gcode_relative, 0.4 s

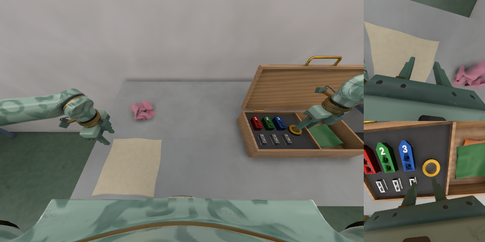R 415 -539 143, 0 0 -100, 15 -99 0, 37. L 377 324 114, 0 0 -100, 100 -1 0, 48. Base. Head 0 54. Camera 123 0 592, 58 0 -81, 0 -100 0

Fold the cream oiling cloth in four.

T1 G91 G1 X-13.3 Y80.8 Z5.1 A-0.2 B0.1 C8.6 S41.2
T2 G91 G1 X-11.0 Y4.1 Z-4.8
